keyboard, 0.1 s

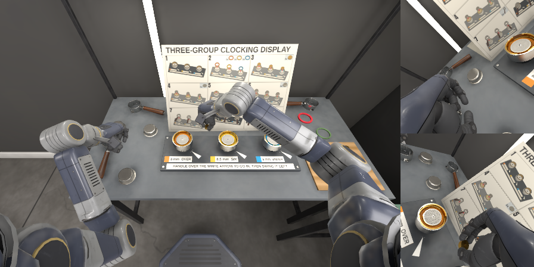R 25 506 419, 1 100 -1, -55 1 83, 11, tips 15 32 124, 23 56 125, 6 59 125, -10 43 56, -22 42 51. L -292 538 349, 0 100 1, -19 1 -98, 4, tips 18 -33 106, 18 -61 108, 7 -43 74, -10 -40 66, -21 -39 60. Base. Head 0 53. Camera 660, 0 80 60, 100 0 0

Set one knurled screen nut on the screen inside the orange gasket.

R> a23 f6 w2 q1 x11 thumb 0 2 0 index 0 -2 -1 middle 0 -1 0
